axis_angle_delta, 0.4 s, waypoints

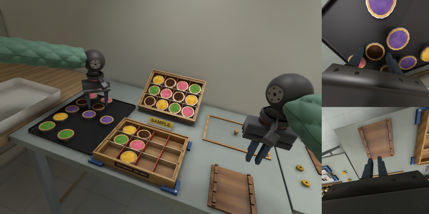R 432 -676 142, 0 0 -100, 36 93 0, 14. L 821 -148 35, 1 0 -100, -40 91 -1, 64. Camera 82 -357 513, 84 -9 -53, -4 -99 11

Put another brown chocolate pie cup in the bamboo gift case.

right position: 0.0 0.0 0.0
left position: 0.0 0.0 -0.4
